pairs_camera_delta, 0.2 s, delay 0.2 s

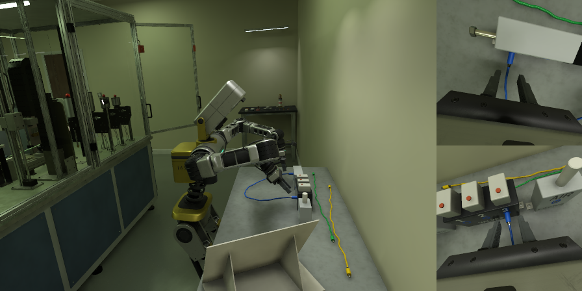R 346 214 1389, 68 73 6, -21 27 -94, 36. L 400 134 1699, 25 94 22, -23 28 -93, 36. Base. Camera 704, -7 -96 -27

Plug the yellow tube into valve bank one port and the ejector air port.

R: position x=+3 y=-37 z=-80 rotation rx=+1.0 ry=+12.3 rz=+3.8 | L: position x=+10 y=-34 z=-28 rotation rx=+0.7 ry=-8.3 rz=-7.0 | base forward=+0 left=+0 turn_left=+0.0
